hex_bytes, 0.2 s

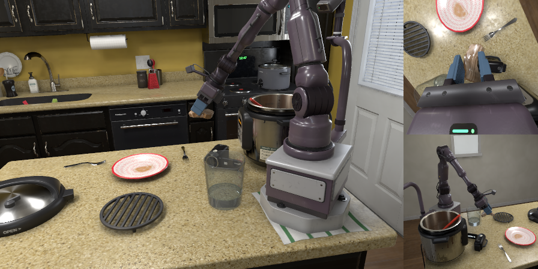R -22 272 995, -55 83 11, 23 2 97, 30. Camera 1420, -1 35 94, 100 4 0

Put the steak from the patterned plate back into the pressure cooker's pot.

7268A45E76757FBA2EB0A
